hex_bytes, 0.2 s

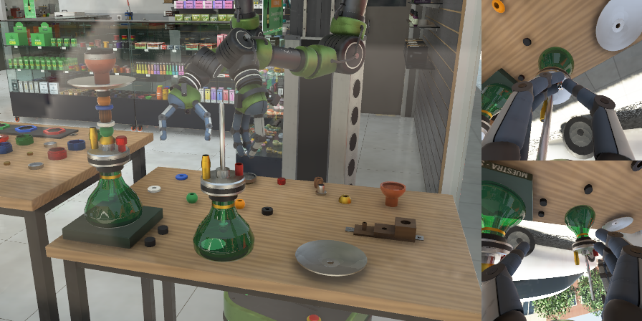R -150 346 1290, 7 77 -64, 100 0 10, 101, tips 0 -60 145, 12 58 146, -12 58 147. L 17 331 1094, -5 100 -4, 56 0 -83, 1, tips 0 10 145, 12 -5 145, -12 -11 147. Base. Camera 1277, 0 31 95, 100 0 0

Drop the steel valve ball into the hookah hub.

80080080080080080033A8008008008008008008008008007B57EF7FF81D80C87EFFF800800800800800800800800800800800800
